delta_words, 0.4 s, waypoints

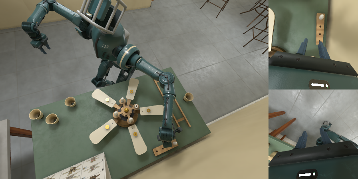R -606 829 700, 0 100 0, 26 0 96, 44. L 284 825 57, 28 96 -2, 15 -6 -99, 37. Base. Camera 1024, 10 90 43, 99 -11 0

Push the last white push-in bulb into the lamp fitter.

R right 0 L right 95 down 76 near 20 cw 28 tipright 10 B500500500
